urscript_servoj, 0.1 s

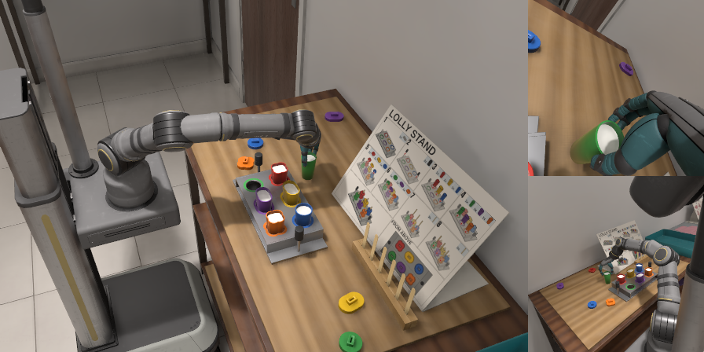R joints 62 49 60 73 -10 59 -61, 556 -136 86, 0 0 -100, 71 70 0, 42, tips 13 11 105, 20 66 106, 6 65 105. Torso joints 423. Base. Camera 49 -1163 1046, 25 70 -67, 94 -34 0
servoj([1.0905, 0.8620, 1.0551, 1.2771, -0.1669, 1.0270, -1.0687])
rq_move(122)
set_thumb([0.013, 0.011, 0.105])
set_index([0.020, 0.066, 0.106])
set_middle([0.006, 0.065, 0.105])
set_torso([0.423])
set_base([0.000, 0.000, 0.0000])

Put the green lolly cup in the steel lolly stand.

servoj([1.0936, 0.8723, 1.0485, 1.2967, -0.1702, 1.0022, -1.0773])
rq_move(147)
set_thumb([0.013, 0.015, 0.105])
set_index([0.020, 0.060, 0.106])
set_middle([0.006, 0.060, 0.105])
set_base([0.000, 0.000, -0.0001])
